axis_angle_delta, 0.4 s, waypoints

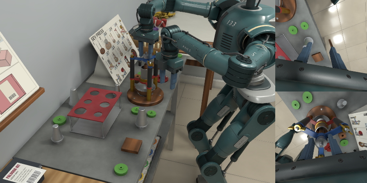R 479 -12 235, 0 0 -100, 80 -59 0, 38. L 410 234 222, 0 0 -100, -57 82 0, 50. Base. Camera 598 1271 828, -5 -85 -53, -100 6 1

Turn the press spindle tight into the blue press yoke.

right position: -0.3 -0.5 0.0; rotation: -0.07 0.99 -0.15 0.1
left position: 0.0 0.0 0.1
base: 0.0 0.0 0.0
